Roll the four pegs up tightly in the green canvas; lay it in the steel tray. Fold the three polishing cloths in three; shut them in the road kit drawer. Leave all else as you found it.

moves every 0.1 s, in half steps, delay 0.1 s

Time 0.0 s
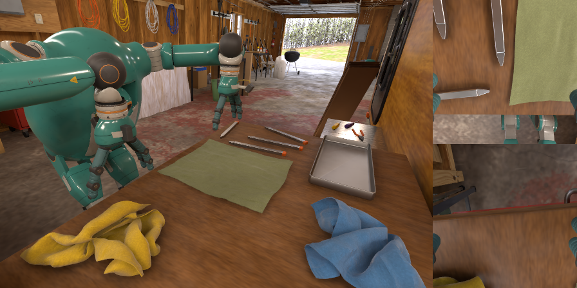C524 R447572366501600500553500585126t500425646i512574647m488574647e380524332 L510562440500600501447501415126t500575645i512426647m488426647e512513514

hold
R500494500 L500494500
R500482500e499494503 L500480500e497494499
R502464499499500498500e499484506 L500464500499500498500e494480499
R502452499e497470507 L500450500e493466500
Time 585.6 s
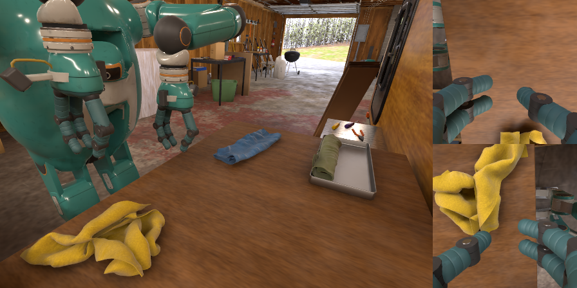C524 R448540337500600500415500553027t500478646i512521647m488521647e386477296 L476557376500600501584500446024t500521646i512480647m488480647e508487444

R492484445 L475500443
R494486451 L479500451
R496490462 L483500463
R497492472 L487500473
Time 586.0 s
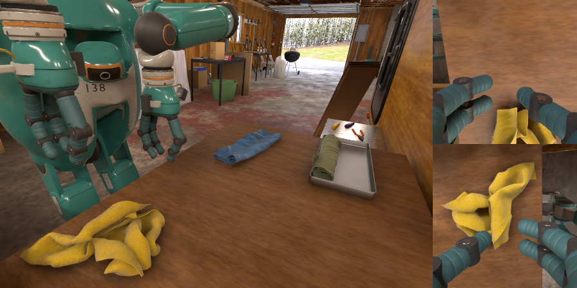C524 R446536325500600500415500553027t500478646i512521647m488521647e378474296 L471557365500600501584500446024t500521646i512480647m488480647e502488432

R498496485 L494500487
hold
hold
L500500500
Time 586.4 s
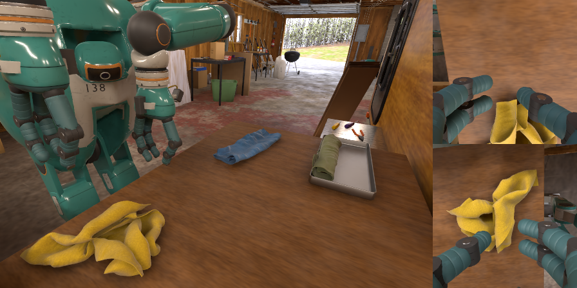C524 R446535322500600500415500553027t500478646i512521647m488521647e376474296 L470557362500600501584500446024t500521646i512480647m488480647e500488429

L501502498
L500516496
L502534494
L500548488
L499552483
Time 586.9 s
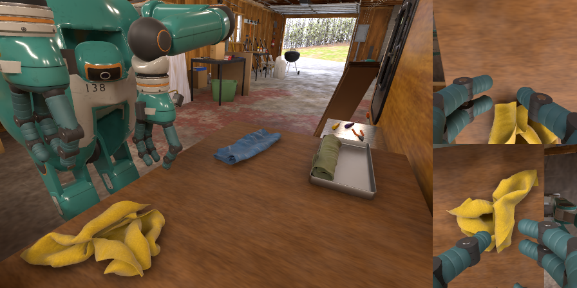C524 R446535322500600500415500553027t500478646i512521647m488521647e376474296 L470559361500600500584500446024t500521646i512480647m488480647e499490428

L497550479
L493546477
L489538472
L484530466
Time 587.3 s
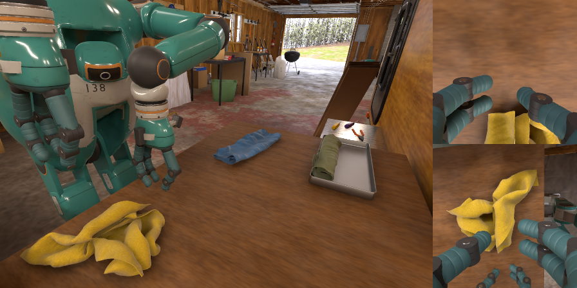C524 R446535322500600500415500553027t500478646i512521647m488521647e376474296 L470571357500600501584500446024t500521646i512480647m488480647e495496424

L480518464
L478506467
L487500480
hold
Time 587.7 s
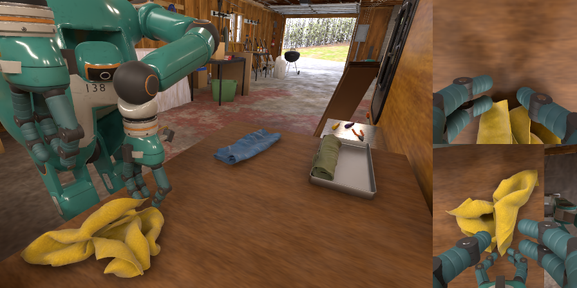C524 R446535322500600500415500553027t500478646i512521647m488521647e376474296 L466576349500600501584500446024t500521646i512480647m488480647e488500418

hold
hold
hold
hold
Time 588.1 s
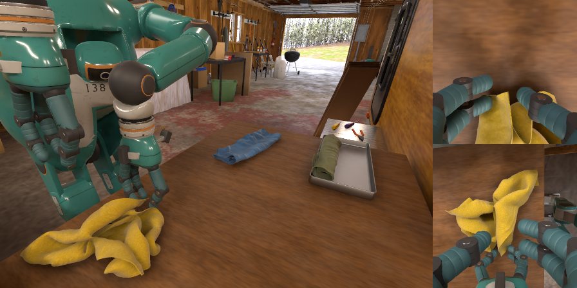C524 R446535322500600500415500553027t500478646i512521647m488521647e376474296 L465576349500600500584500446024t500521646i512480647m488480647e488500417

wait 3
L495500492
L490498486
L486496484
L488498485
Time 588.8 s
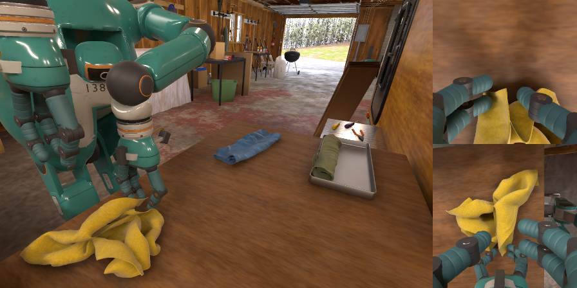C524 R446535322500600500415500553027t500478646i512521647m488521647e376474296 L464575347500600500584500446024t500521646i512480647m488480647e486500416

L494500491
hold
hold
hold
hold
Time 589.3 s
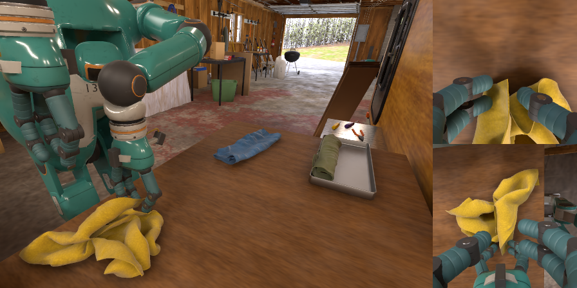C524 R446535322500600500415500553027t500478646i512521647m488521647e376474296 L463575345500600500584500446024t500521646i512480647m488480647e484500414

Lt500495500i500505500m500505500
hold
Lt500495500i500506500m500505500
Lt500495500i500506500m500505500
Lt500495500i500506500m500505500
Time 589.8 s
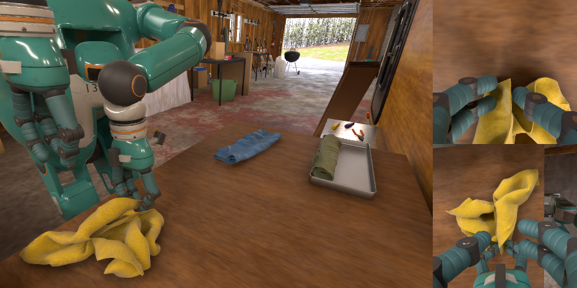C524 R446535322500600500415500553027t500478646i512521647m488521647e376474296 L463575345500600500584500446013t500515646i512485647m488485647e484500414

Lt500495500i500506500m500505500
Lt500495500i500506500m500505500
Lt500495500i500506500m500505500
Lt500495500i500506500m500506500
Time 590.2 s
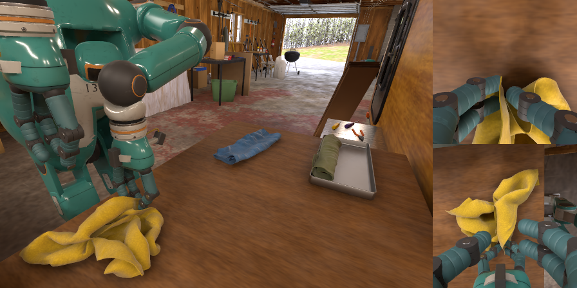C524 R446535322500600500415500553027t500478646i512521647m488521647e376474296 L463575345500600500584500446001t500509646i512492647m488491647e484500414

Lt500495500i500506500m500506500
Lt500495500i500506500m500506500
Lt500494497i500506497m500506497
Lt500482490i500516492m500515492
Lt500472482i500523486m500523487
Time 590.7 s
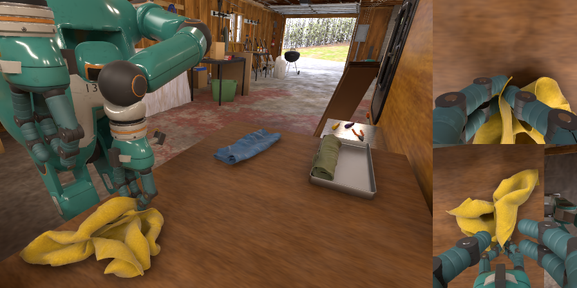C524 R446535322500600500415500553027t500478646i512521647m488521647e376474296 L463575345500600500584500446000t500507646i512496648m488495648e484500414

Lt500470480i500525485m500525486
Lt500471481
Lm500523487
hold
Lt500473482
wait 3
L506476506
L509452513
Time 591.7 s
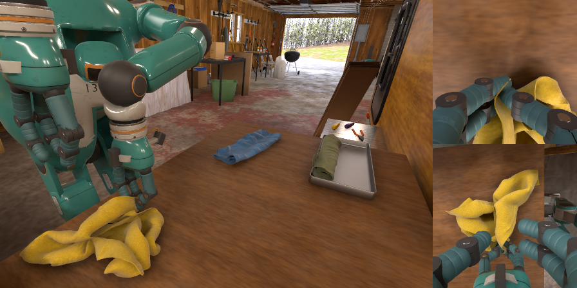C524 R446535322500600500415500553027t500478646i512521647m488521647e376474296 L463575345500600500584500446000t500503645i512498647m488497646e484500414

L513438518
L513440520500500500500
L515440521497500498500
L514444523496500495500
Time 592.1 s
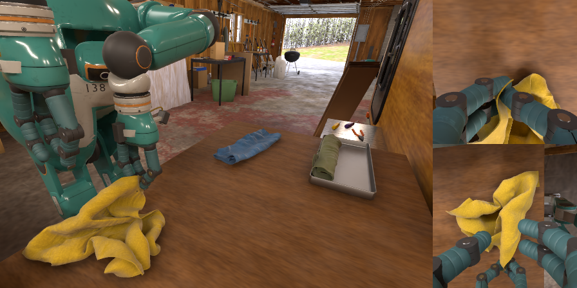C524 R446535322500600500415500553027t500478646i512521647m488521647e376474296 L465565348501600500584499446000t500503645i512498647m488497646e490493418

L515442524495500492500
L515444524495500492500
L517446525496500491500
L517444525495500490500
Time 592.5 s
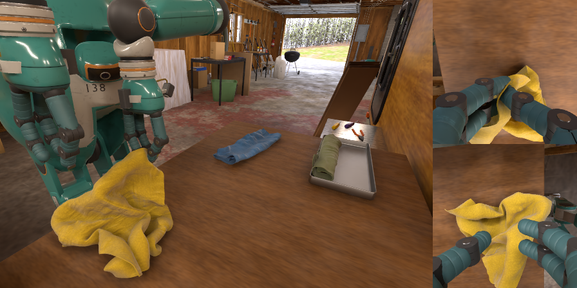C524 R446535322500600500415500553027t500478646i512521647m488521647e376474296 L468552353505600496584494446000t500503645i512498647m488497646e496484424

L514442523494500491500
L514440523494500491500
L515436524495500490500
L517430522495500490500
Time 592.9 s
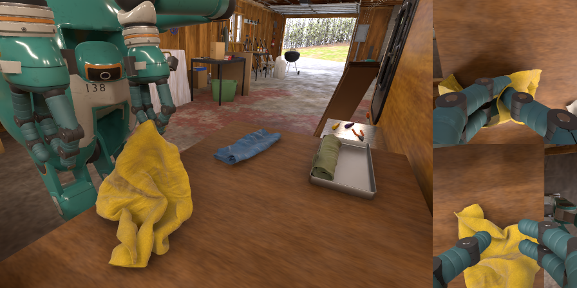C524 R446535322500600500415500553027t500478646i512521647m488521647e376474296 L472540358512599492584486447000t500503644i512498647m488497646e500476430

L515432521495500490500
L513436520495500490500
L510448518495500492500
L507462512496500495500i500524486
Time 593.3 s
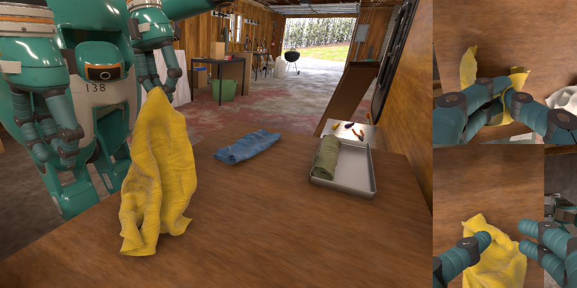C524 R446535322500600500415500553027t500478646i512521647m488521647e376474296 L475525363520597487582476448000t500502644i512498647m488497646e501466435

L504480505
L502494501
L500500500
hold
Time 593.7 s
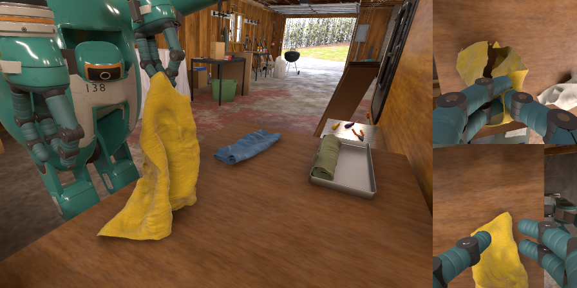C524 R446535322500600500415500553027t500478646i512521647m488521647e376474296 L477518365523596485581472449000t500502644i512498647m488497646e502463438

hold
hold
hold
hold
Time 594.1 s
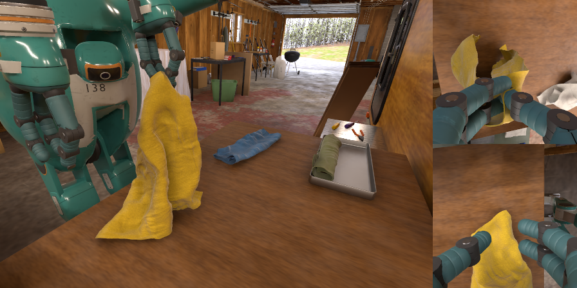C524 R446535322500600500415500553027t500478646i512521647m488521647e376474296 L476518365523596485581472449000t500502644i512498647m488497646e502463437

hold
hold
hold
hold
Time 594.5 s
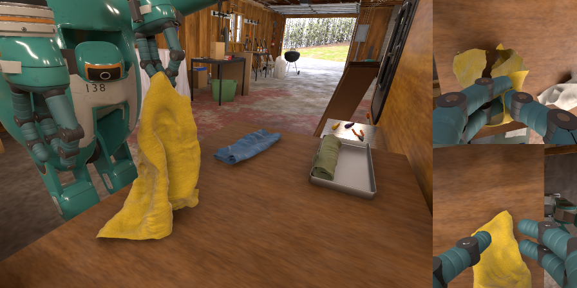C524 R446535322500600500415500553027t500478646i512521647m488521647e376474296 L476518365523596485581472449000t500502644i512498647m488497646e502463437

hold
hold
hold
hold
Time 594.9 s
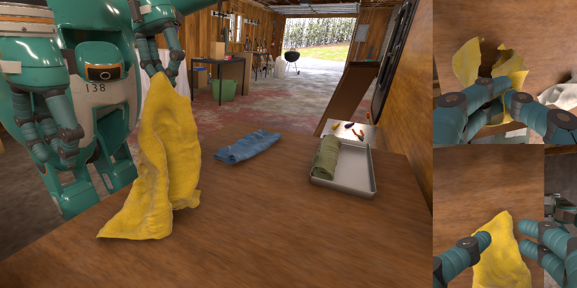C524 R446535322500600500415500553027t500478646i512521647m488521647e376474296 L476518365523596485581473449000t500502644i512498647m488497646e502463437

hold
hold
hold
hold
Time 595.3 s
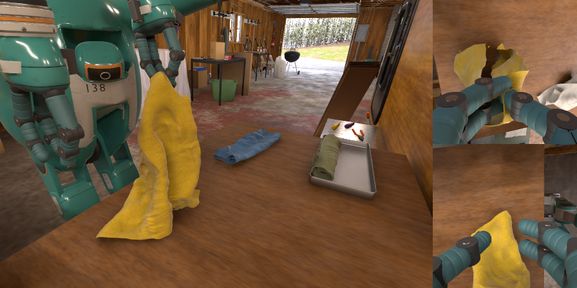C524 R446535322500600500415500553027t500478646i512521647m488521647e376474296 L476518365523596485581473449000t500502644i512498647m488497646e502463437

hold
hold
hold
hold
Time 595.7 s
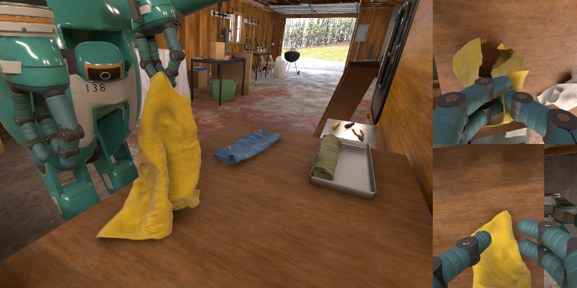C524 R446535322500600500415500553027t500478646i512521647m488521647e376474296 L476518365523596485581473449000t500502644i512498647m488497646e502463437

hold
hold
hold
hold
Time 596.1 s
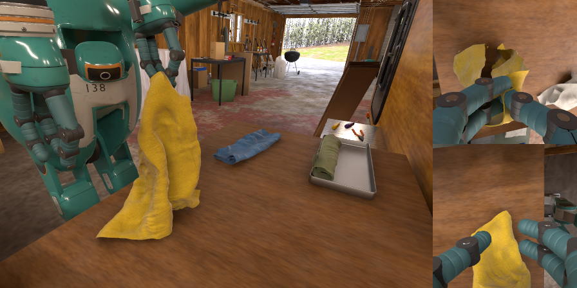C524 R446535322500600500415500553027t500478646i512521647m488521647e376474296 L476518365523596485581473449000t500502644i512498647m488497646e502463437

hold
hold
hold
hold
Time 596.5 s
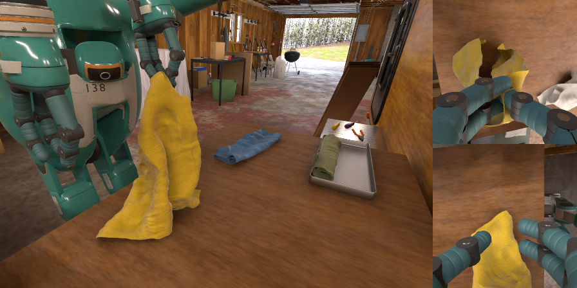C524 R446535322500600500415500553027t500478646i512521647m488521647e376474296 L476518365523596485581473449000t500502644i512498647m488497646e502463437

hold
hold
hold
hold
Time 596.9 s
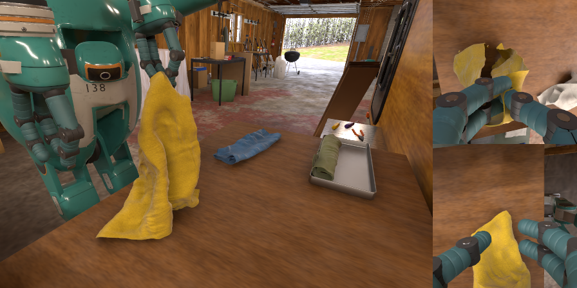C524 R446535322500600500415500553027t500478646i512521647m488521647e376474296 L476518365523596485581473449000t500502644i512498647m488497646e502463437

hold
hold
hold
hold
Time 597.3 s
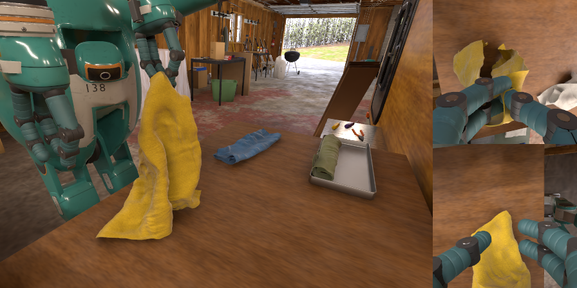C524 R446535322500600500415500553027t500478646i512521647m488521647e376474296 L476518365523596485581473449000t500502644i512498647m488497646e502463437

hold
hold
hold
hold
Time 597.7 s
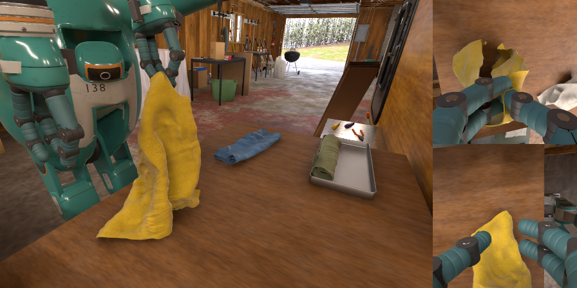C524 R446535322500600500415500553027t500478646i512521647m488521647e376474296 L476518365523596485581473449000t500502644i512498647m488497646e502463437

hold
hold
hold
hold
